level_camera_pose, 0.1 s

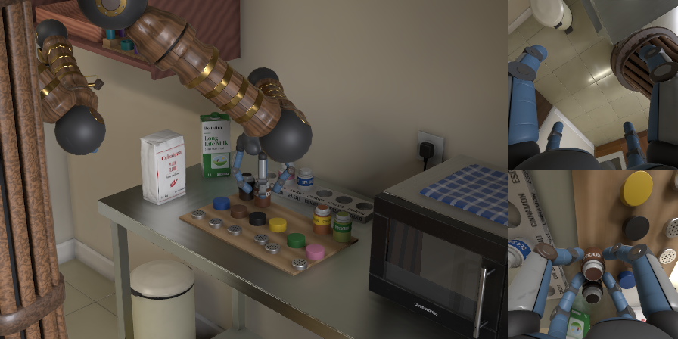R 23 927 2007, 0 100 -1, -100 0 1, 53, tips 0 -36 179, 36 0 179, 0 36 179, -37 0 179. L -513 826 2089, 0 100 0, 86 0 -52, 195, tips 0 110 179, 110 0 179, 0 -110 179, -110 0 179. Camera 988, 0 40 92, 100 0 0
R506732752500600499400500501053t500500500i500500500m500500500r500500500 L372706772500600500586500448195t500500500i500500500m500500500r500500500

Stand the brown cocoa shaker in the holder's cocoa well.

R506733752500600500400500501053
